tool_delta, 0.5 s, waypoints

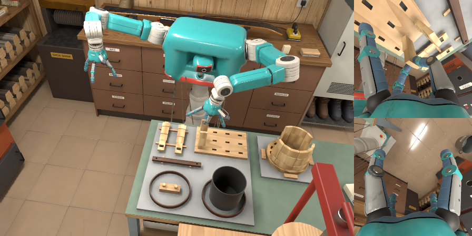R -319 770 1105, -1 100 1, -97 -1 26, 126, tips 0 -73 123, 72 0 123, 0 72 123, -72 0 123. L 178 906 946, -23 97 3, -13 0 -99, 5, tips 0 8 122, 89 0 114, 0 -10 122, -88 0 116. Base. Camera 1060, 3 69 73, 100 -5 0

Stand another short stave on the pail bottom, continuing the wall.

R500500500 L595487451495500476495t500477482i492500506m500534471r508500505
